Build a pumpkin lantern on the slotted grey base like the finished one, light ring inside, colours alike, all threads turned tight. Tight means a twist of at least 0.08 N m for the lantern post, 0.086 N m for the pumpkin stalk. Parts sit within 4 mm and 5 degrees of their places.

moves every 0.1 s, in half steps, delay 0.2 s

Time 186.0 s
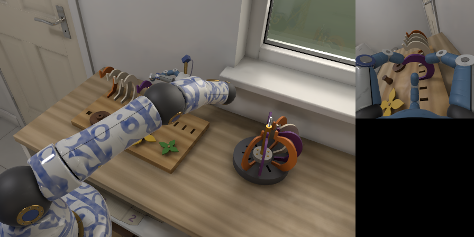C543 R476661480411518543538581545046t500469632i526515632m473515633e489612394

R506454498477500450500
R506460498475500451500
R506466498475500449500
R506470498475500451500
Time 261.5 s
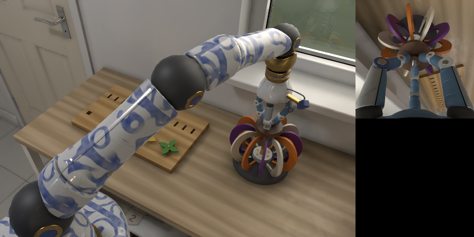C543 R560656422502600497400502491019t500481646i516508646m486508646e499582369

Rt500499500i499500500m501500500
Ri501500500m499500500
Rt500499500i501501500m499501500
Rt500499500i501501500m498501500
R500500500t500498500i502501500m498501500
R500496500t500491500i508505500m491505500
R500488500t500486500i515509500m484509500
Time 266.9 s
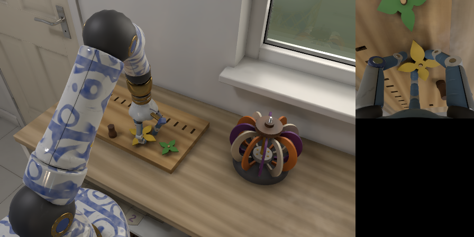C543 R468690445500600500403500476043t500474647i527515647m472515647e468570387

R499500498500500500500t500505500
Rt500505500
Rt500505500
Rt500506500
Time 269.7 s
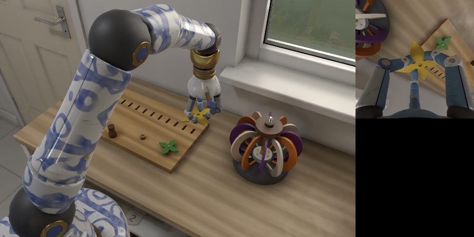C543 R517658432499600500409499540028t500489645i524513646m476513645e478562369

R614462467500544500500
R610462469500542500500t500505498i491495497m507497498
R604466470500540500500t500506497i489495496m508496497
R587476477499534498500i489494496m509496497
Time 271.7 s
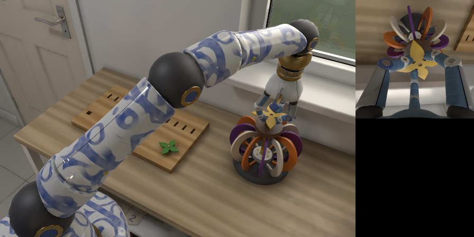C543 R562649419496600507448492585028t500489645i524513646m475513645e498580368

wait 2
R500502500
R500508500
R500512500
R499512498
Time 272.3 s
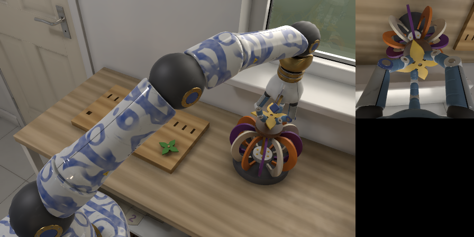C543 R562650419495600508448490585028t500489645i524513646m475513645e499580367

R499510498
R500510500
R500512500
R500512500
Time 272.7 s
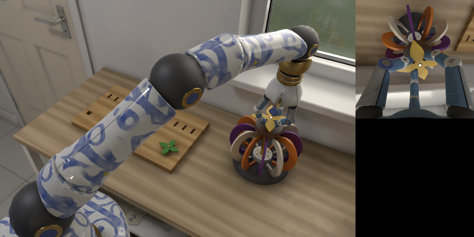C543 R562652419495600508448490585028t500489645i524513646m475513645e499580367

R500510500
R500510500
R500508500
R500504500
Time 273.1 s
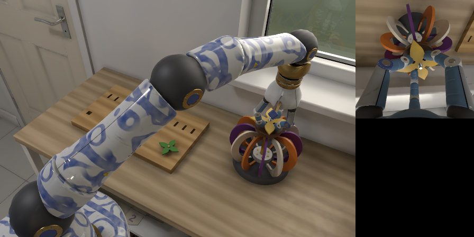C543 R562654419495600508448490585028t500489645i524513646m475513645e499581367

Rt500504498i491496497m507497498
Rt500505497i490495496m508497497
R500500500t500506497i489494496m509496497
hold
hold
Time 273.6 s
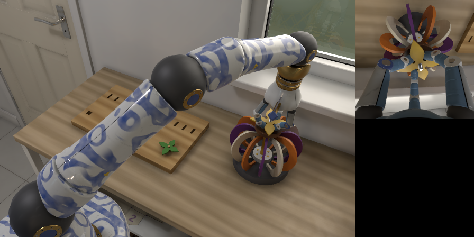C543 R562655419495600508448490585028t500490645i524513646m476513645e499581367

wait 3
R500500500500502500500
Rt500499499i493496497m505498498
R501500497t500485502i501501500m498502501
Rt500481502i507505501m493505502
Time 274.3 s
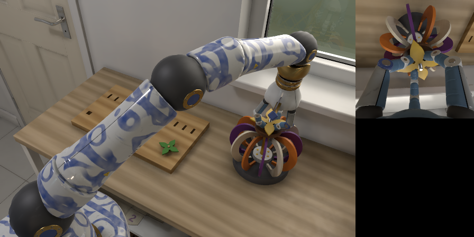C543 R562655419495600508449490585027t500490645i523513646m476513645e499581367

R502500496t500477501i508506501m492507501
Rt500485500i509506501m493506501
R502496499t500492500
R499486498i501501500m499501500
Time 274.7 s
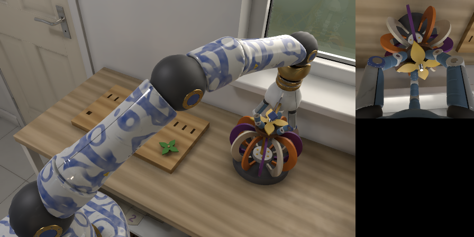C543 R562655419495600508449490586048t500471647i529516646m470516647e499581367

R499468498500498500500m501499500
R493454500500496500500
R471456506499484498500
R445468511497472499500
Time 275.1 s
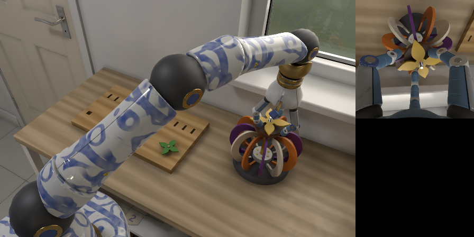C543 R562653419495600508449490585060t500463646i533519647m467519647e499580367

R427496515497464499500
R420524515497460499500
R409544517496454498500
R397554520496448498500
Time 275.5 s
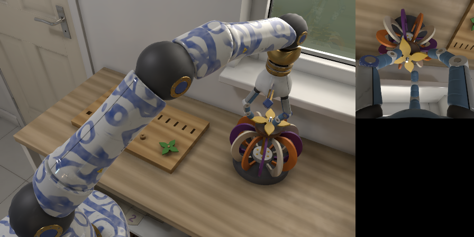C543 R553646420495600507435492575058t500463647i532519647m468518647e493572366

R391558521496444498500
R388560520498442497500
R386562521498442497500
R386560521498444497500
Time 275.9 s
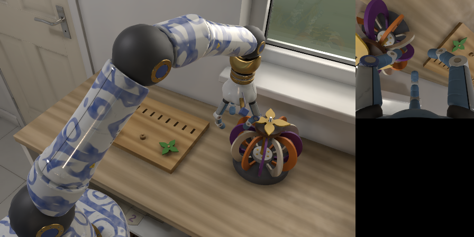C543 R535655423495600503415494552058t500463647i532519647m468518647e485565365

R389560522498444497500
R392558520500446496500
R403552518501452497500
R422544515501460497500
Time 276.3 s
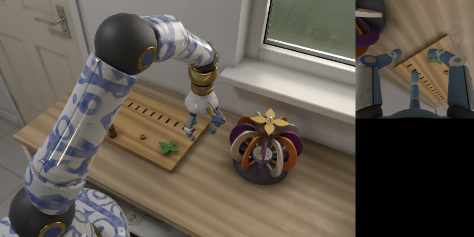C543 R509670428498600500400498508058t500463647i532519647m468518647e479562368

R448538511500474500500
R473534505500486500500
R489520502
hold
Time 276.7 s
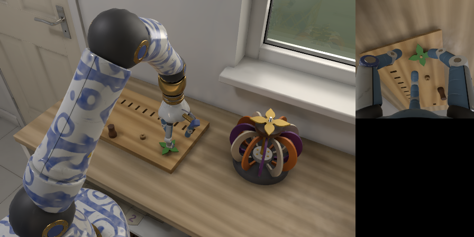C543 R493679431500600500402500480058t500463647i532519647m468518647e476562372

R500500500
hold
hold
hold
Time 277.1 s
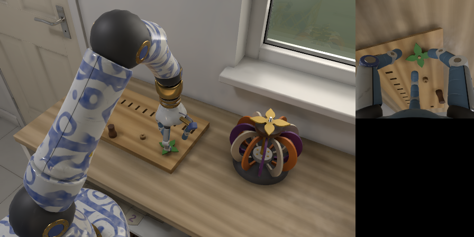C543 R491682431500600500403500477058t500463647i532519647m468518647e476563374

Rt500503500i498499500m503499500
Rt500505500i496497500m505497500
Rt500505500
Ri496498500
Rt500503499i496498499m504497499
Rt500501500i499499500m501500500
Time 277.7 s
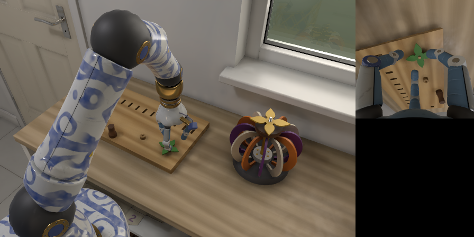C543 R491682431500600500403500477052t500466647i530517646m471517647e476563373

Ri499500500
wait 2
R500514500m499500500
R498526501
R498532501
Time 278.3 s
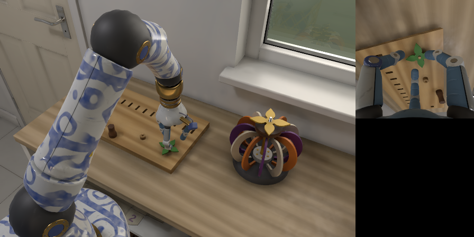C543 R491682431500600500403500477046t500469646i527516646m474516647e476563373

R500528500
R502522499
R502516499
hold
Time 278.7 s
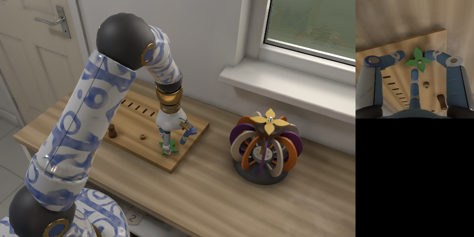C543 R491688431500600500403500477046t500469646i527516646m473515647e478566376

hold
hold
R498500501t500502500i498499500m502499500
Rt500505500i497498500m504498500
R497500499i497498500
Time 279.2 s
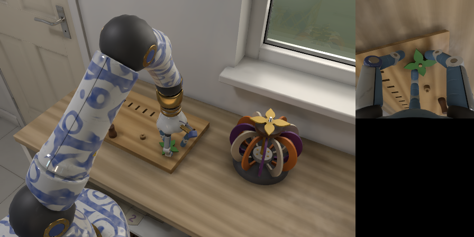C543 R491690431500600500403500477046t500469646i527516646m473515647e478567377

Rt500505500i497498500m504497500
R497498499t500505500i497498500m504497500
R497500499t500505500i496498500m505498500
R497500499t500505500i499499500m501500500
